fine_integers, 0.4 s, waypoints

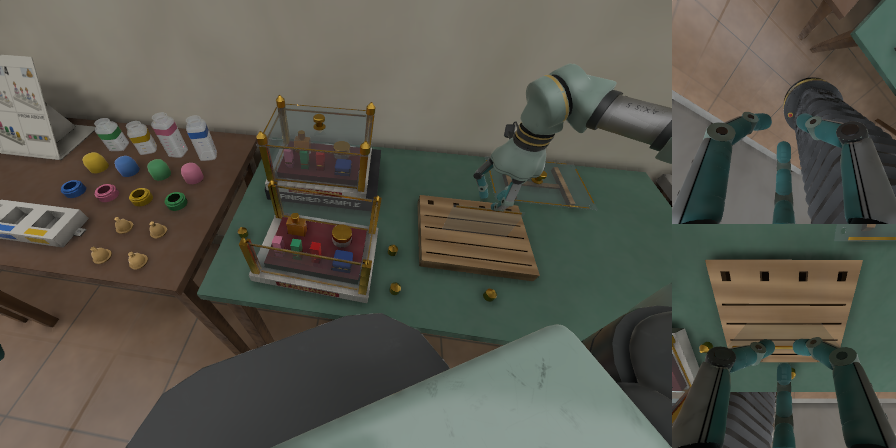R 394 -517 156, 0 0 -100, -86 -52 0, 26, tips 0 -21 146, 18 10 146, -18 11 146. L 299 344 272, 0 0 -100, 67 -74 0, 34, tips 0 25 146, 21 -13 147, -22 -13 147. Base. Camera 93 -26 635, 58 -21 -79, -34 -94 0
39407,-51695,15587,-27362,15429,18,2571,0,-2082,14616,1811,1013,14646,-1808,1067,14616,29861,34406,27249,29279,11320,12,3423,0,2516,14625,2147,-1256,14684,-2180,-1285,14669,0,0,0

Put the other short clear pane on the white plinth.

39488,-51616,12077,-27367,15405,13,2661,0,-2115,14563,1807,999,14650,-1804,1055,14620,29884,34492,27215,29277,11321,9,3418,0,2526,14625,2135,-1258,14688,-2168,-1289,14674,21,39,-13
